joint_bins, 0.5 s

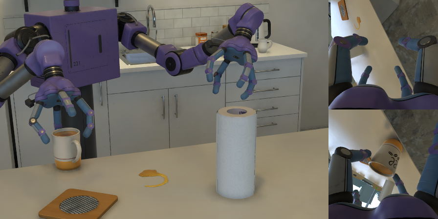R joints 19 54 124 85 -128 0, 579 -463 1127, 54 -23 -81, 39 92 0, 98, tips 0 -59 179, 146 0 157, 0 59 179, -146 0 157. L joints 67 -3 58 93 -141 53, 774 62 1200, 13 -61 -78, -90 26 -36, 120, tips 0 70 178, 70 0 179, 0 -70 179, -70 0 179. Camera 1782 -1286 1633, -67 69 -29, 72 69 -2

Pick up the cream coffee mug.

128 128 128 128 128 128 107 128 133 128 128 128 128 128 123 128 128 128 128 128 128 128 128 128 128 157 128 128 128 128 128 128 128 128 128 128 128 128
